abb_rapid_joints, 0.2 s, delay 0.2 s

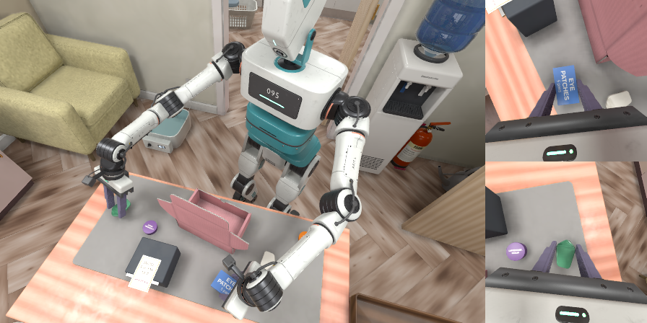R joints 66 20 -44 53 -137 84 15, 699 -242 48, 34 2 -94, 6 -100 0, 49. L joints 75 25 -60 41 -97 89 -73, 637 231 49, 3 -34 -94, -100 -10 0, 53. Torso joints 367. Base. Camera 749 324 875, -49 -35 -80, -62 78 4
T_ROB_R: MoveAbsJ [66.3,19.5,-43.6,53.4,-136.7,84.0,15.3], vmax, fine, tool0;
T_ROB_R: g_MoveTo 49.1;
T_ROB_L: MoveAbsJ [75.4,25.3,-60.5,40.6,-96.9,88.6,-73.1], vmax, fine, tool0;
T_ROB_L: g_MoveTo 53.3;
Set_torso [366.7];
Set_base [0.0,0.0,0.0];

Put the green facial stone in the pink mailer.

T_ROB_R: MoveAbsJ [62.6,22.5,-44.0,76.9,-135.4,96.3,27.2], vmax, fine, tool0;
T_ROB_R: g_MoveTo 45.9;
T_ROB_L: MoveAbsJ [71.3,40.1,-57.8,69.8,-96.4,88.7,-44.7], vmax, fine, tool0;
T_ROB_L: g_MoveTo 50.5;
Set_base [-0.2,-0.1,0.0];
